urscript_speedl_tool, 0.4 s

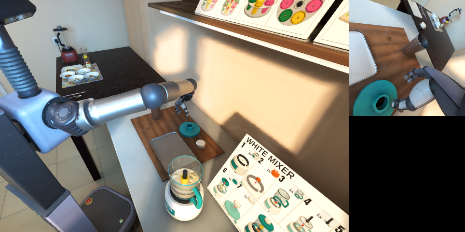R 46 606 787, 26 96 -14, -65 28 71, 54, tips 13 6 105, 20 73 105, 5 73 105, -8 34 56. Base. Camera 726, 0 62 78, 100 1 0

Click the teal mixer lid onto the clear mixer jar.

speedl(in_tool([-0.022, -0.034, 0.043, -0.34, 0.17, 0.63]), a=5)
rq_move(84)
set_thumb([0.000, 0.000, 0.000])
set_index([0.000, 0.000, 0.000])
set_middle([0.000, 0.000, 0.000])
set_ring([0.000, 0.000, 0.000])
set_base([0.000, 0.000, 0.000])
